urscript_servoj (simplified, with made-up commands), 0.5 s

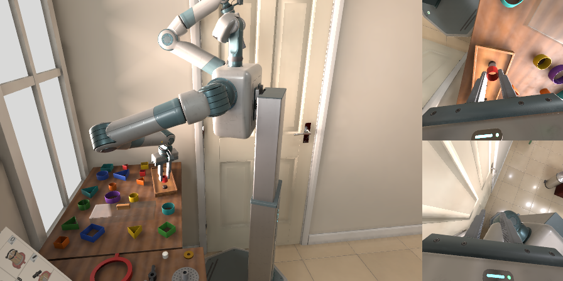R joints 114 -14 12 126 15 97 -16, 107 -314 736, -32 -26 -91, -63 77 0, 41. L joints 73 28 -116 128 -139 71 -101, 421 65 86, 20 -15 -97, 57 82 -1, 32. Torso joints 918. Base. Camera -245 1166 807, 31 -87 -38, -94 -33 -2
right: servoj([1.9939, -0.2386, 0.2165, 2.1961, 0.2534, 1.6962, -0.2765])
right: rq_move(172)
left: servoj([1.2813, 0.4840, -2.0326, 2.2387, -2.4212, 1.2319, -1.7686])
left: rq_move(192)
set_torso([0.918])
set_base([0.000, 0.000, 0.0000])

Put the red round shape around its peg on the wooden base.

left: servoj([1.2630, 0.4772, -2.0427, 2.2181, -2.4407, 1.2312, -1.7703])
left: rq_move(199)
set_base([0.000, 0.000, -0.0004])
